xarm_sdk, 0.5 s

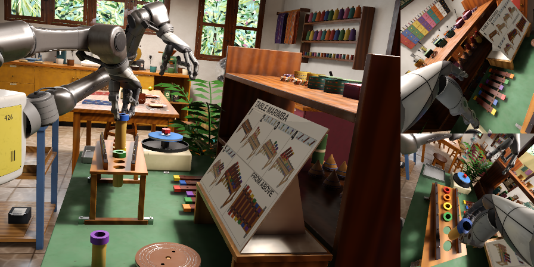R 493 93 310, 0 -1 -100, 6 100 -1, 33, tips 14 25 134, 25 74 135, 6 75 135, -11 46 60. L 519 432 420, 0 0 -100, -100 0 0, 104, tips 9 10 133, 26 -112 135, 7 -113 135, -11 -43 71. Base. Camera 1061 -936 521, -29 93 -21, 94 32 9
right.set_servo_cartesian([492.7, 92.8, 310.0, -179.2, 0.0, 176.6])
right.set_gripper_position(272)
right.move_thumb(14.4, 25.1, 133.9)
right.move_index(25.4, 74.4, 135.3)
right.move_middle(6.4, 74.7, 135.2)
right.move_ring(-11.0, 46.3, 60.4)
left.set_servo_cartesian([518.7, 432.0, 419.7, 179.9, -0.1, -90.0])
left.set_gripper_position(850)
left.move_thumb(8.7, 10.1, 133.0)
left.move_index(25.8, -112.4, 134.9)
left.move_middle(6.5, -112.6, 135.3)
left.move_ring(-11.0, -43.0, 71.1)
base.move(0.0, 0.0, 0.0)

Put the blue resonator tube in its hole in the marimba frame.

right.set_servo_cartesian([480.0, 117.8, 266.8, -179.6, 0.2, 176.6])
right.set_gripper_position(152)
right.move_thumb(14.4, 42.1, 129.9)
right.move_index(24.3, 65.5, 133.3)
right.move_middle(6.3, 66.7, 132.4)
right.move_ring(-11.0, 46.0, 60.2)
left.set_servo_cartesian([519.2, 431.5, 419.6, 179.9, -0.1, -90.0])
left.move_index(25.9, -112.4, 134.9)
left.move_ring(-11.0, -43.0, 71.0)
